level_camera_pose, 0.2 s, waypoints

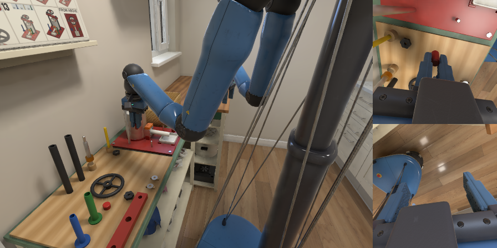R 261 415 1128, 0 100 0, 53 0 85, 94. L -216 390 737, -8 99 8, 97 10 -22, 13. Base. Camera 557, 0 47 88, 100 -1 0
R565604532500600500553500585094 L446597434492599508597510478013 B500500500

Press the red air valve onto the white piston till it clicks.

L443591449493600507597508478000
